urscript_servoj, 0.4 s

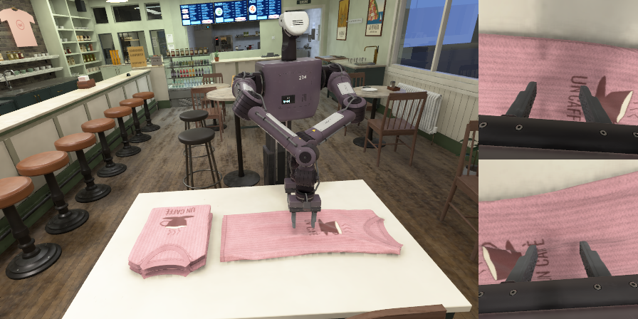R joints 88 14 -125 64 -57 14 -21, 565 -133 82, -2 0 -100, -25 -97 0, 60. L joints 72 -7 -100 64 -73 -15 146, 444 -103 82, 5 -1 -100, 25 97 0, 61. Torso joints 835. Base. Camera 1340 -497 752, -90 16 -42, 20 98 -7
servoj([1.5409, 0.2471, -2.1859, 1.1135, -0.9937, 0.2427, -0.3741]) # right
rq_move(116) # right
servoj([1.2602, -0.1306, -1.7489, 1.1122, -1.2822, -0.2668, 2.5541]) # left
rq_move(114) # left
set_torso([0.835])
set_base([0.000, 0.000, 0.0000])

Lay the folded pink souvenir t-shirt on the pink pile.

servoj([1.5329, 0.2393, -2.1884, 1.0968, -0.9903, 0.2465, -0.3792]) # right
servoj([1.2641, -0.1323, -1.7666, 1.1083, -1.2676, -0.2544, 2.5543]) # left
set_torso([0.832])
set_base([0.000, 0.000, -0.0003])
